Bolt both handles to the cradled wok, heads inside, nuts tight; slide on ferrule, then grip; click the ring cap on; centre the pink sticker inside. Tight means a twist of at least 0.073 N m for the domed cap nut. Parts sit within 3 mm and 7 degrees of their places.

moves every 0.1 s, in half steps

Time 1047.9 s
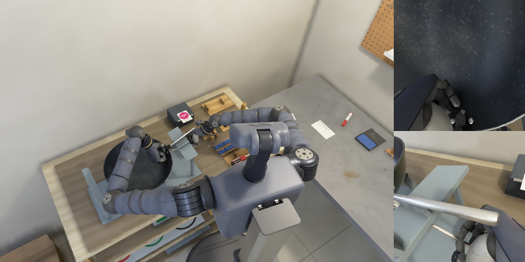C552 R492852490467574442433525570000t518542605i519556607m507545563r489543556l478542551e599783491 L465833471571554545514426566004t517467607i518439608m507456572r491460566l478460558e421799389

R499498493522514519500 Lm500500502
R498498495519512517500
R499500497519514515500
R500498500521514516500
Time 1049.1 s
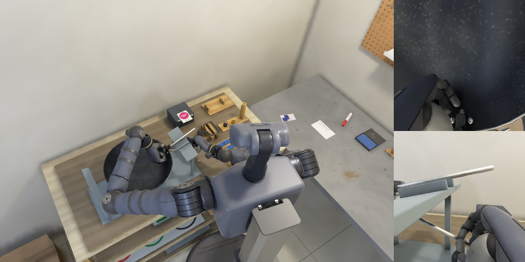C552 R490851492424564510471452583000t518541605i519556607m507545563r489543556l478542551e614830456 L465833471571554545514426566004t518467606i518439608m507457574r491460566l478460559e421799389

R499502497530520522500 L502502501
R501502498529520519500e470546405 L504502502i500501500
R501502498520512514500
R498500499510504507500
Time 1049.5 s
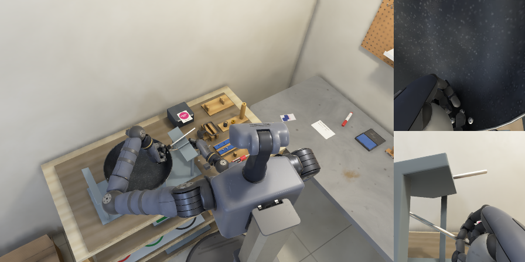C552 R490851492419550530488435575000t518541605i519556607m507545563r489543556l478542551e609840438 L466833471571554545514426566003t518467606i518439608m507457574r491460566l478460559e422799389

Lt499500500
R500498500
hold
hold
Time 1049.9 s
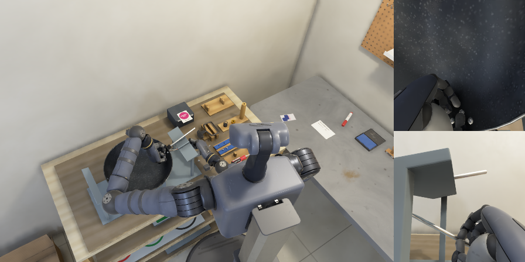C552 R490851492418549531489434574000t518542605i519556607m507545563r489543556l478542551e609840437 L466833471571554545514426566003t517467606i518440608m507457574r491460566l478460559e422800389

Lt500501500
hold
Li500499500
hold
Lt500500501
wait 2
R501502498 Lt500501501
R503504499
hold
R500500500
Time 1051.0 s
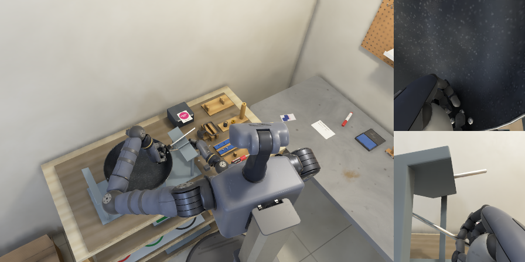C552 R490852492418549531489434574000t518542605i519556607m507545563r489543556l478542551e609840437 L466833471571553545514426566004t517467606i518439608m507456574r491460566l478460559e422800389

hold
hold
hold
Lt500499501i500501500
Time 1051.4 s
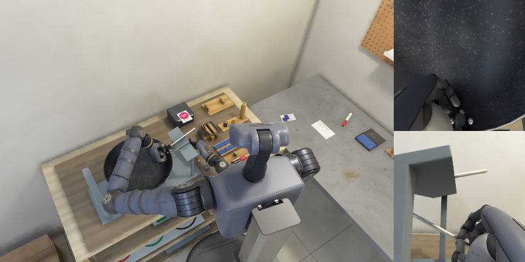C552 R490852492418549531489434574000t518542605i519556607m507545563r489543556l478542551e609841437 L466833471571554545514426566004t517467606i518439608m507456574r491460566l478460559e422800389

Lt500496500i500505500
Lt501500500
L502502501t500501500i500505500m500500501
Li500505500
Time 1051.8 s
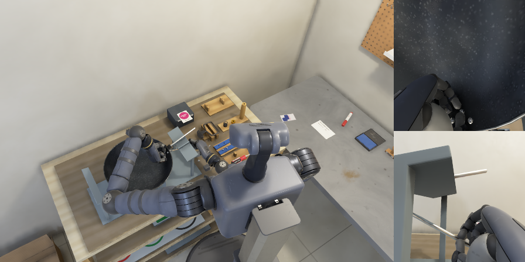C552 R490852492418549531489434574000t518542605i519556607m507545563r489543556l478542551e609841437 L466833471571554545514426566001t517466606i519444608m507457574r491460566l478460559e422800389

Li500505500
Lt500499500i500500499
Lt501497499i501501498m500500498r500500499l501500499
Lt501496498m500500497r500500497l500500497
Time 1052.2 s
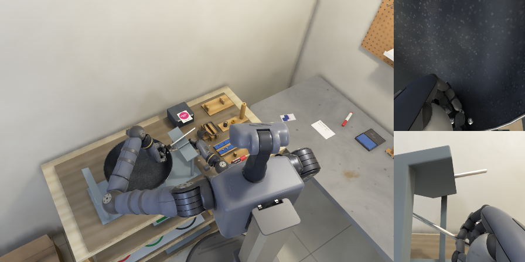C552 R490852492418549531489434574000t518542605i519556607m507545563r489543556l478542551e609841437 L466833471571553545514426566000t517466606i519446607m507457574r491460565l479460559e422800389

Lt501496499i501503499m500500497
Li500503499m500500497r500500497l500500498
Lm500500497r500500497l501499498
Lm500500497l501499498
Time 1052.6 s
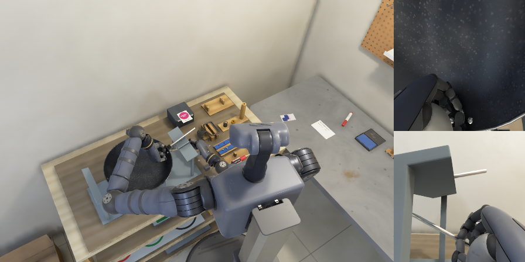C552 R490852492418549531489434574000t518542605i519556607m507545563r489543556l478542551e609841437 L466833471571554545514426566000t517465606i519446607m507456570r491460562l479460556e422800389

Lm500500497r499499498l500499498
hold
Lm500499498r499499498l500500499
hold
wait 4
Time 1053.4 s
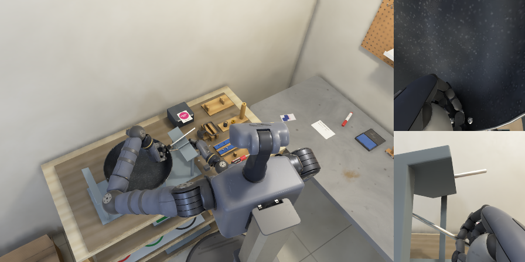C552 R490852492418549531489434574000t518542605i519556607m507545563r489543556l478542551e609841437 L466833471571554545514426566000t517465606i519447607m507455566r490459559l478459553e422800389

R499498502488492492500e511490525 L500502500506504505500
R499496502477486483500e523472565 L500502500515510511500
R500496500473482481500 L500502500518512513500
R498498499470478480500 L502502501520512514500
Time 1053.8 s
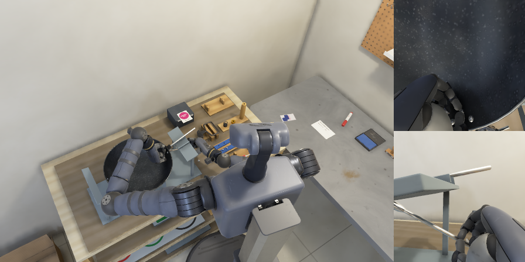C552 R490852491422561514474448582000t518542605i519556607m507545563r489543556l478542551e612836448 L466833471570554546524421556000t517465606i519447607m507455566r490459559l478459553e421799387

R496498498465476475500 L500502500522514514500
R498498499462474472500 L500502500523516517500
R498498499460474471500 L500502500523516517500
R498496499460474473500e479372609 L502502501523516517500
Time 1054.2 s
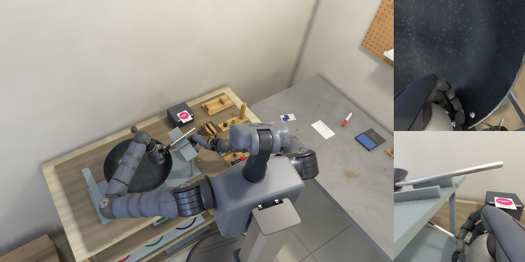C552 R490853490437575482451479585000t518542605i519556607m507545563r489543556l478542551e613816472 L465833471569555548539417539000t518464605i519447607m507455566r490459559l478459553e420798383

R500496500461476474500 L502502501524514515500
R499496502470480480500 L502502501518512513500
R499496502475484482500 L502502501515510511500
R500496500479486484500 L502502501513508510500
